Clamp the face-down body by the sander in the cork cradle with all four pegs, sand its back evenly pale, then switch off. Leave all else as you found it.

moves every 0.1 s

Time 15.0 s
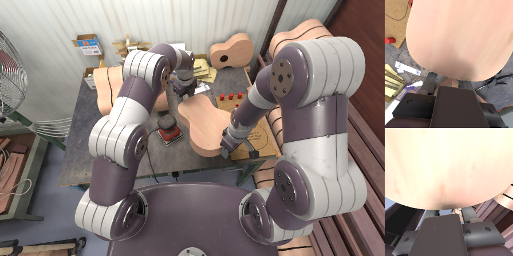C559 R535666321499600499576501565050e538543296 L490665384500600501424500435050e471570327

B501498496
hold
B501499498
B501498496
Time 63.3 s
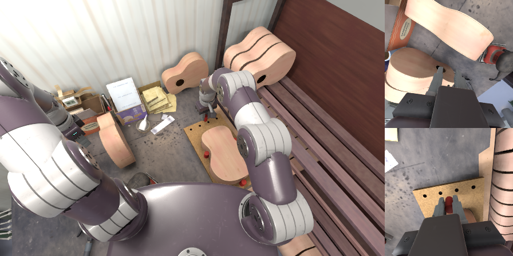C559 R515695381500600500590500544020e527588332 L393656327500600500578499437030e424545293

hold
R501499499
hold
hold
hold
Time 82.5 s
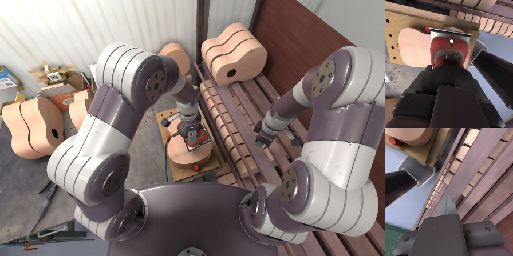C559 R564662327500600500552500585000e554544293 L494663341501600497532497405080e473551304

hold
hold
R498499499 L499496499
L498496499
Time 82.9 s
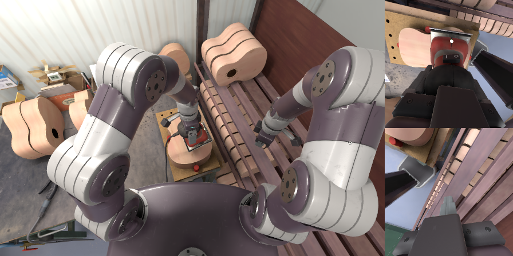C559 R564662327500600500552500585000e554544293 L494663341501600497532497405080e473551304

R498499499
hold
hold
hold
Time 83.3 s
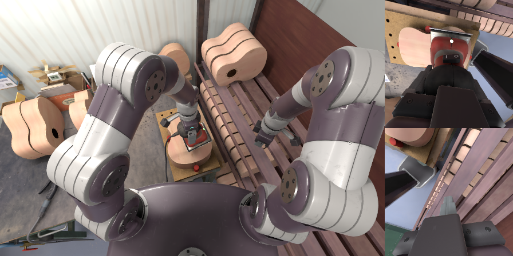C559 R564662327500600500552500585000e554544293 L494663341501600497532497405080e473551304

hold
hold
hold
hold
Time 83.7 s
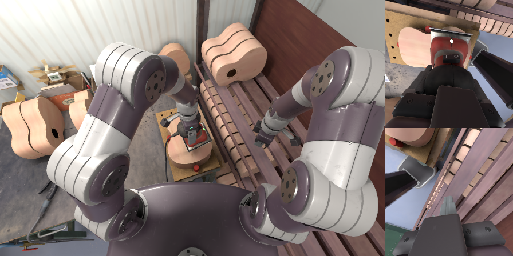C559 R564662327500600500552500585000e554544293 L494663341501600497532497405080e473551304

hold
hold
hold
hold
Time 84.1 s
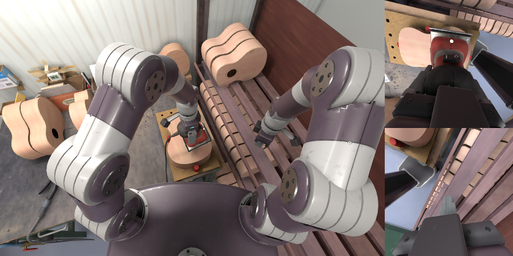C559 R564662327500600500552500585000e554544293 L494663341501600497532497405080e473551304

hold
hold
hold
hold
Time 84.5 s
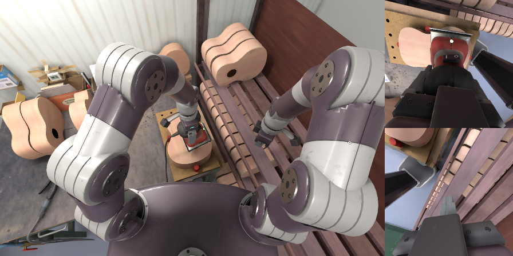C559 R564662327500600500552500585000e554544293 L494663341501600497532497405080e473551304

hold
hold
hold
hold
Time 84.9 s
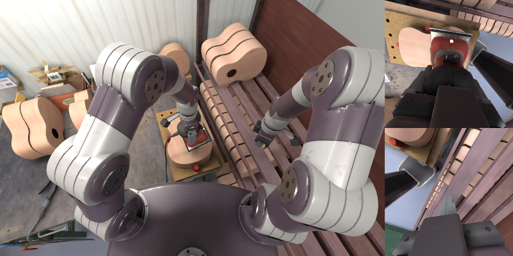C559 R564662327500600500552500585000e554544293 L494663341501600497532497405080e473551304

hold
hold
hold
hold
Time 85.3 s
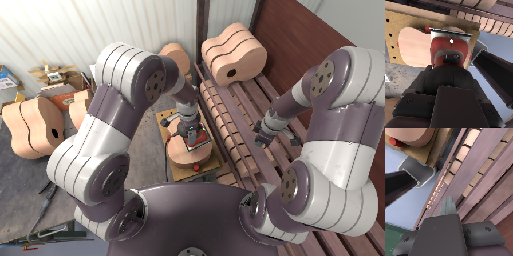C559 R564662327500600500552500585000e554544293 L494663341501600497532497405080e473551304

hold
hold
L495499492
L490502485
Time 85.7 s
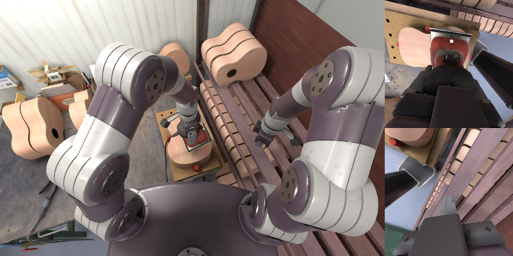C559 R564662327500600500552500585000e554544293 L493664340501600497532497405080e473550303

L485504478
L484505476
L486509477
L490512482
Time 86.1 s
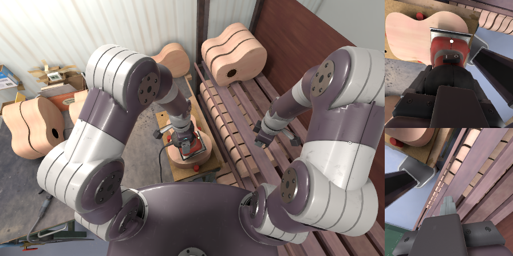C559 R564662327500600500552500585000e554544293 L487668331501600497532497405080e471550301

L504510493
L518506503
L521503506
L517501505
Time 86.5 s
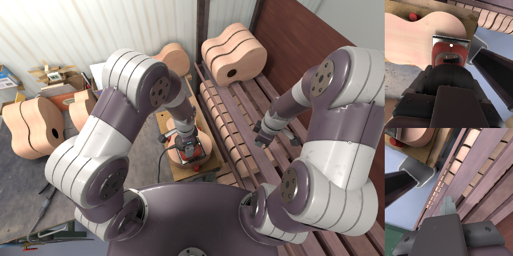C559 R564662327500600500552500585000e554544293 L492673330500600496532497405080e475553304

L509499502
hold
L500497499
hold
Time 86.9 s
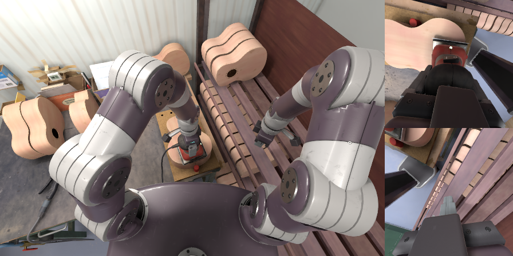C559 R564662327500600500552500585000e554544293 L494674331500600497532497405080e477554304

hold
hold
hold
hold
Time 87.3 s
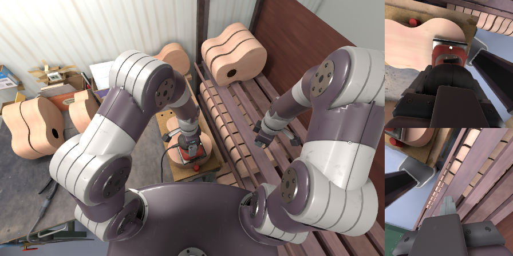C559 R564662327500600500552500585000e554544293 L494674331500600496532497405080e477554304

hold
L499499499
L498502500
L495503501501500499500
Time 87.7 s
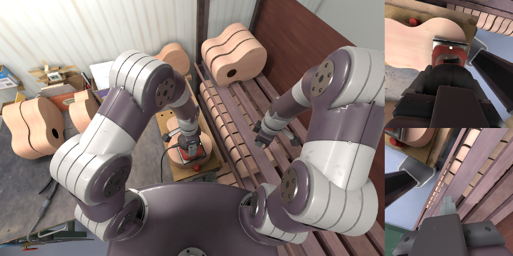C559 R564662327500600500552500585000e554544293 L494674332500600496532496405080e476555305

L493503504
L490501507
L486501511
L482502514
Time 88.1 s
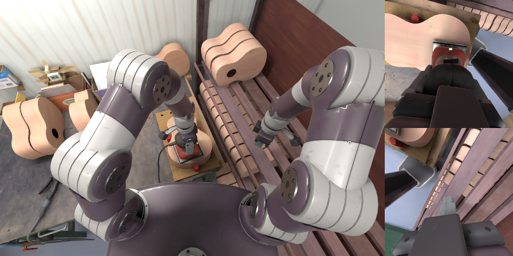C559 R564662327500600500552500585000e554544294 L490675334502600494533494406080e474556308

L479502517
L477502520
L476503523
L480503527
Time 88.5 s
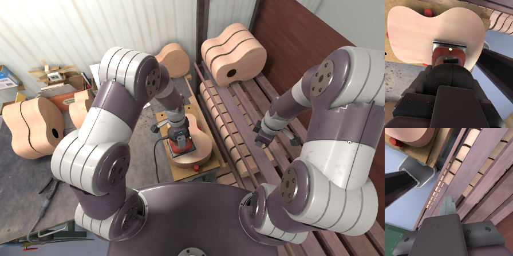C559 R564662327500600500552500585000e554544294 L483675341502600494533493406080e468557312

L485503531
L491503536
L494503538
L495503538
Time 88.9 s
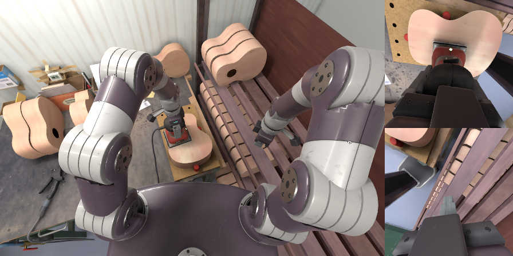C559 R564662328500600501552499585000e554544294 L478676355502600494533494406080e466562319

L495503536
L494503532
L494503529
L495502523
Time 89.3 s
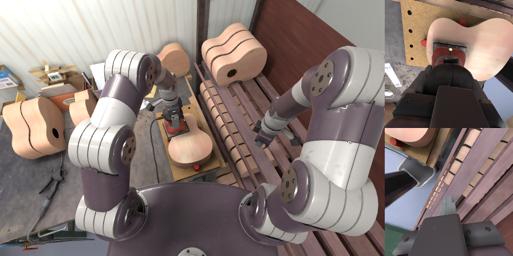C559 R564662328500600501552499585000e554544294 L476676366502600494532494406080e464567325

L496502518
L498502515
L499502512
L501502510
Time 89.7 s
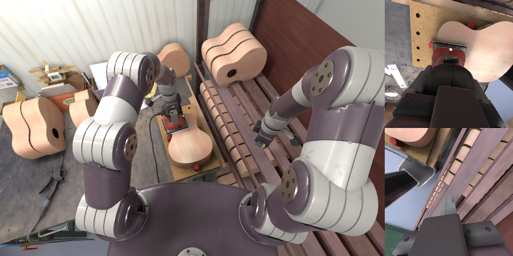C559 R564662328500600500552499585000e554544294 L474676373502600494532494406080e463570327

L503502509
L506502508
L509502505
L512502501
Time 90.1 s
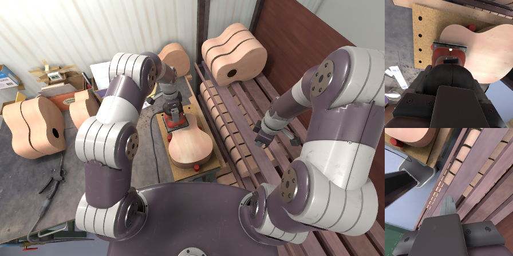C559 R564662328500600500552499585000e555544294 L475677375502600495532494405080e465571328

L516502497
L520502490
L523502484
L527502477
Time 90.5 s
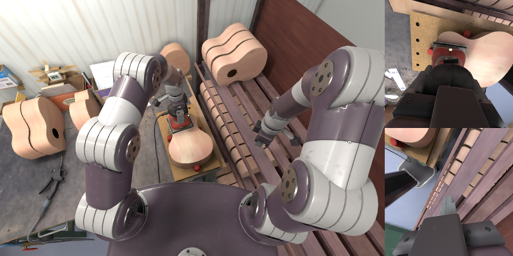C559 R564662327500600500552499585000e555544294 L482676372502600496532496406080e469570325

L529502474
L529501472
L529501472
L529502471
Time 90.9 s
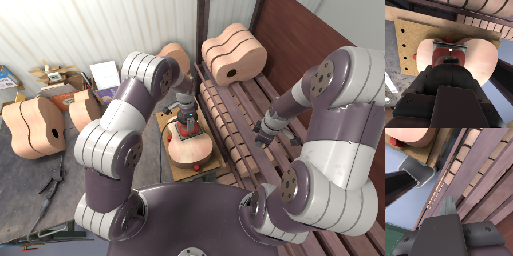C559 R564662327500600500552500585000e555544294 L492676363502600496532496405080e475566320

L528502471
L527502470
L524501472
L520502471
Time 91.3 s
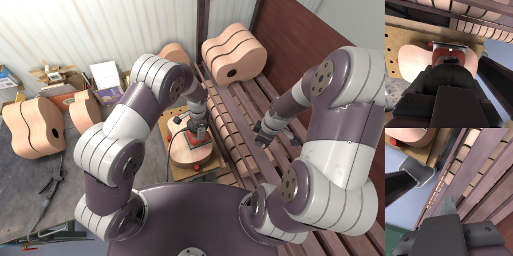C559 R564662327500600500552500585000e555544294 L504675350502600496533495406080e481563314

L515502472
L509502474
L505502473
L502502478
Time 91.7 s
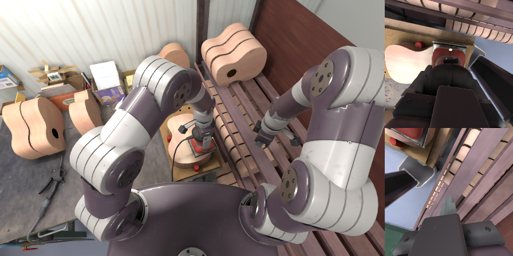C559 R564662327500600500552500585000e554544293 L509675340502600497532497405080e484560308

L500503479
L498503484
L496503485
L495503488
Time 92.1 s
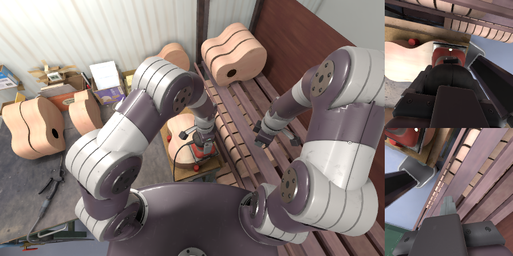C559 R564662327500600500552500585000e554544293 L509675334502600497532497405080e484558305

L495503490
L495503494
L496503498
L498503503
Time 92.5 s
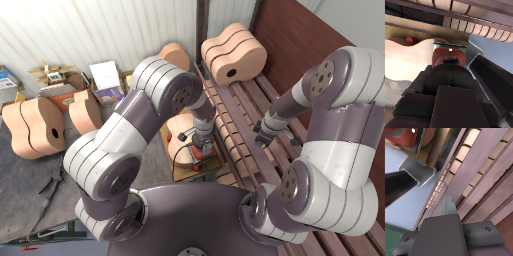C559 R564662327500600500552500585000e554544293 L508675333503600496532496405080e484558305

L499503509
L499503515
L500503520
L498503525
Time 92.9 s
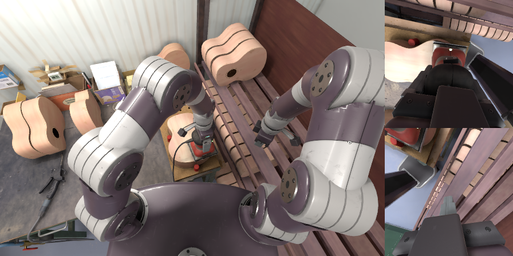C559 R564662328500600501552499585000e554544295 L509675337503600494531494405080e484560309

L495503529
L491504531
L487504533
L483503533
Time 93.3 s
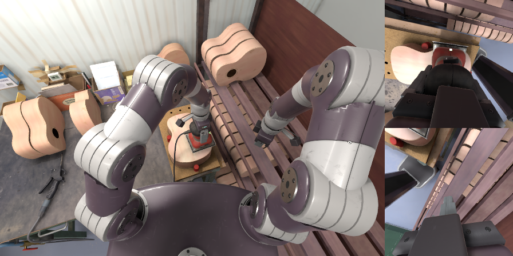C559 R564662328500600501552499585000e554544294 L505675349503600495532494405080e481564315

L481503534
L480504534
L479504534
L480504534
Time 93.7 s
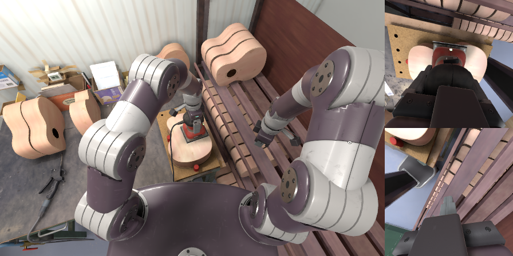C559 R564662328500600501552499585000e554544294 L498676362502600495533494406080e477568321

L483504533
L486503531
L489503528
L491503524
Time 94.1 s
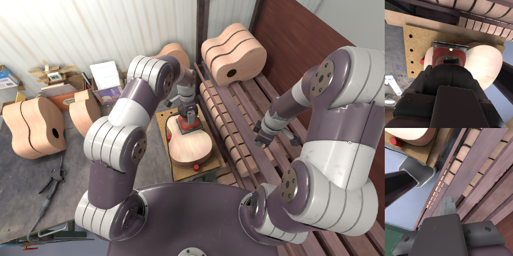C559 R564662328500600501552499585000e554544294 L492676373502600495532494406080e473573327

L493503519
L494503515
L494503511
L493503509
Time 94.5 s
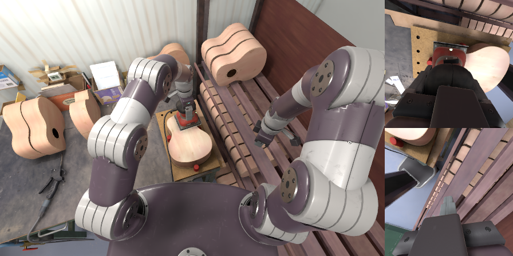C559 R564662328500600501552499585000e554544294 L490677378502600495532495406080e472576329

L493503508
L494503506
hold
hold
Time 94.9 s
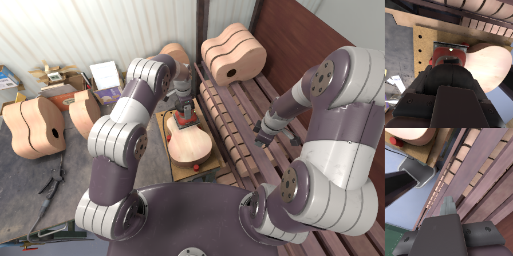C559 R563662328500600500552499585000e554544294 L488677379502600495533495406080e471576330

hold
hold
hold
L495503501
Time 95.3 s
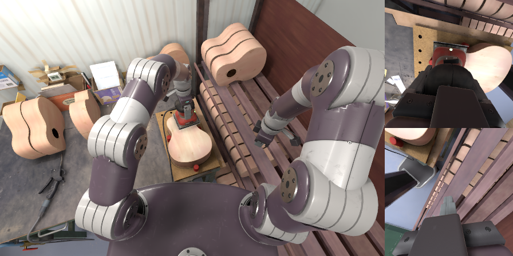C559 R563662328500600500552499585000e554544294 L488677379502600495533495406080e471576330

L492503499
L490503494
L490503489
L490503482
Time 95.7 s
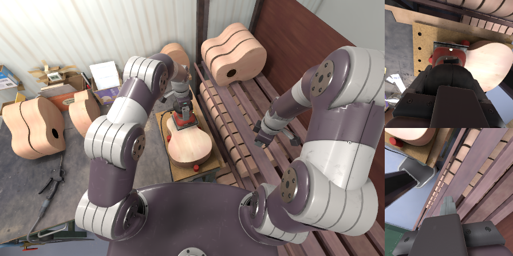C559 R563662327500600500552500585000e554544293 L486677377502600496533495406080e470574328

L490503474
L491503466
L491503459
L492503458
